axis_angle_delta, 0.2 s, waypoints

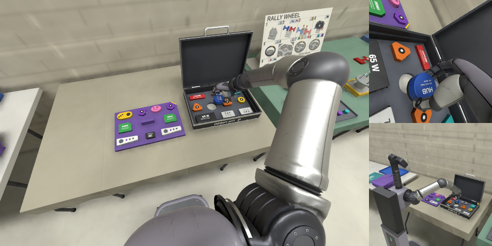R 572 -319 107, -1 0 -100, 89 46 -1, 49, tips 13 7 105, 20 68 105, 6 68 105, -8 36 47. Base. Head -14 57. Camera 122 -16 663, 52 -13 -84, -25 -97 0

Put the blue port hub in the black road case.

position: -0.1 -0.2 0.0; rotation: 0.33 -0.33 -0.88 0.6; gripper: 3.4; thumb: 0.1 1.7 -0.2; index: -0.1 -1.0 -0.1; middle: 0.0 -0.9 -0.2; ring: 0.0 -0.1 0.1
base: 1.6 1.5 0.2
